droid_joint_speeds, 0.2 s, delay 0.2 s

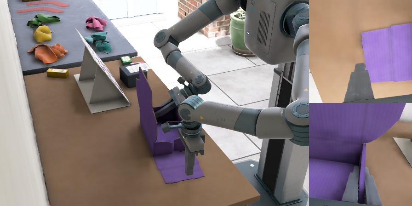R joints 52 25 -107 118 -15 -99 106, 552 -76 32, 87 -4 -50, -5 -100 0, 9. L joints 63 56 -82 109 71 -81 52, 536 328 54, 0 -1 -100, -3 -100 1, 0. Torso joints 760. Base. Camera 937 1271 959, -24 -82 -52, -96 29 -1

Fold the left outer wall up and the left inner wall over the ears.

[0.00, 0.00, 0.00, 0.00, 0.00, 0.00, 0.00, 0.97, 0.00, 0.00, 0.00, 0.00, 0.00, 0.00, 0.00, 1.00, 0.000, 0.000, 0.000, 0.00]
